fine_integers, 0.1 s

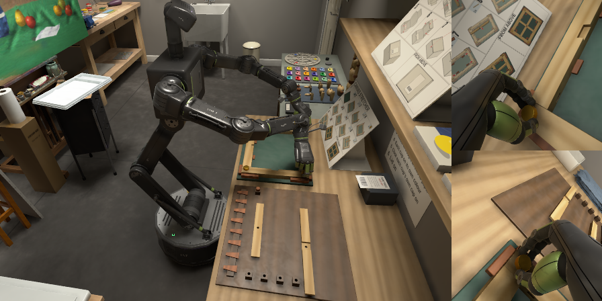R 617 -179 52, 0 -1 -100, 29 -96 1, 20, tips 14 30 124, 24 66 125, 5 65 125, -10 42 56, -22 42 51. L 604 178 54, 0 0 -100, -85 53 0, 20, tips 14 -31 124, 24 -64 126, 6 -68 125, -10 -42 56, -22 -42 51. Base. Camera 470 -1186 926, -16 77 -61, 98 18 -3
61721,-17875,5184,30964,4508,0,2043,1394,2986,12397,2365,6575,12537,525,6484,12527,-1013,4245,5618,-2183,4181,5125,60401,17787,5382,-15239,27466,-13,1971,1436,-3094,12401,2380,-6375,12586,602,-6756,12534,-1029,-4243,5596,-2205,-4230,5103,0,0,0

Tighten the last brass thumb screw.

61785,-17902,5170,30261,8269,-25,2668,1394,2586,12398,2365,6975,12537,525,6984,12527,-1028,4128,5598,-2144,4180,5129,60298,17593,5342,-18582,25324,121,2614,1536,-2694,12401,2380,-6875,12586,602,-7156,12534,-950,-4242,5596,-2165,-4227,5098,3,-4,1
